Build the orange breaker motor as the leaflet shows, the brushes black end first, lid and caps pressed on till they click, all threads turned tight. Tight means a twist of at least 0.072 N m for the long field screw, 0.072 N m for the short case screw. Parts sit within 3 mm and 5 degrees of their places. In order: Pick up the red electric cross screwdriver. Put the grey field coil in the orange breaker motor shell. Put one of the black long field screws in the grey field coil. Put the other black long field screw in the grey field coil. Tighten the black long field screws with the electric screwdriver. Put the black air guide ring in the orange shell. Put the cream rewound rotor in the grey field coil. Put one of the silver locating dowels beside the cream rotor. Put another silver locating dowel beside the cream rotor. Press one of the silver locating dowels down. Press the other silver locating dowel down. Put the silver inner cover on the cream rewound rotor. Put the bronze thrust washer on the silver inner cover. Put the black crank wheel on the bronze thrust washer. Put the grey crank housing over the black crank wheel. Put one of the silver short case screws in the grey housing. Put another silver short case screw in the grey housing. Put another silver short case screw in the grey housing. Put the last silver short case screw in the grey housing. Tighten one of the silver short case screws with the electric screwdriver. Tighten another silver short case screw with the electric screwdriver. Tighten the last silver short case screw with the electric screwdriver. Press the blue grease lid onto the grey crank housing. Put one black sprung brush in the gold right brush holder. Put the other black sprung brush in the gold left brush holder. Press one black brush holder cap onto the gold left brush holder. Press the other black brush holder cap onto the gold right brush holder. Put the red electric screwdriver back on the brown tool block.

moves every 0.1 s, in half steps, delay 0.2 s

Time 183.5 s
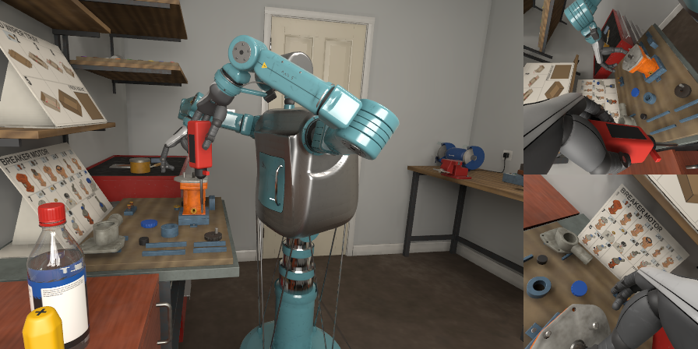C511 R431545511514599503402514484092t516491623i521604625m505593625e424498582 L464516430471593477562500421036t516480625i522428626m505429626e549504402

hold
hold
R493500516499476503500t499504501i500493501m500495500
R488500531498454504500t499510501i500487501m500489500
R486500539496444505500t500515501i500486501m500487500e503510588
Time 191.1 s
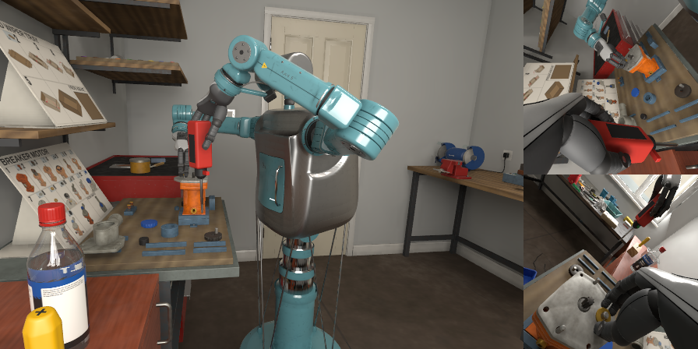C511 R434550511498600498518498402017t516531624i523564626m507562625e425510606 L464516430472593477562500421036t516480625i522428626m505428626e549504402

hold
Rt500501500
Rt500498500i500501500m500501500
Rt500493501i500505500m500506500
Rt500489501i500508500m500509500
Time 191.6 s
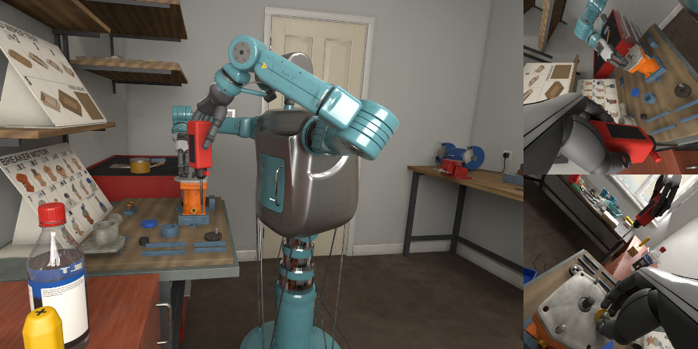C511 R434550511498600498518499402014t515533624i524563625m507562625e425510606 L464516430471593477562500421036t516480625i522428626m505428626e549504402

Ri500507500m500508500
Rt500494500
hold
hold
hold
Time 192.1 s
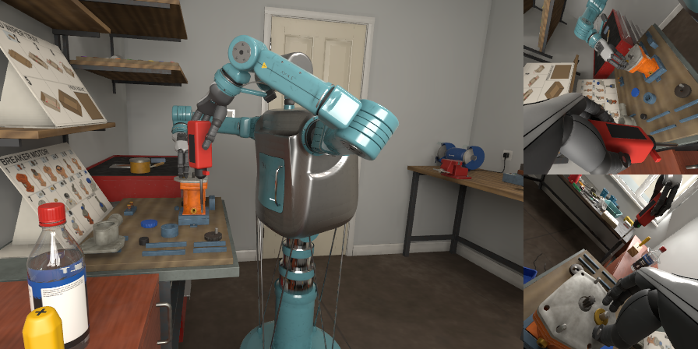C511 R434550511498600498518499402033t515523624i524571625m507571625e425510607 L464516430471593477562500421036t516480625i522428626m505428626e549504402

R500490500
R501478502
R500470500
R500468500
R500480500
